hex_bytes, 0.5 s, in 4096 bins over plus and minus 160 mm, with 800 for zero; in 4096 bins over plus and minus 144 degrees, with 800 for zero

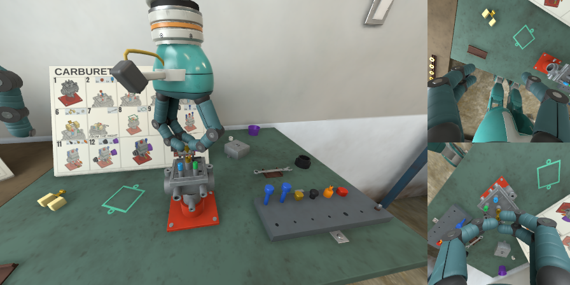R -42 126 210, 0 100 0, -87 0 50, 0, tips 0 -10 129, 12 9 131, -12 5 130. L -272 62 132, 0 100 1, 88 0 48, 80, tips 0 49 146, 12 -48 146, -12 -48 146. Base. Head -9 29. Camera 281, 0 48 88, 100 0 0

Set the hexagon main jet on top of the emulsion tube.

802802836800800800FFF8008008008008008008008008008008008008008008005C5800800800800800800800800800800800800800800
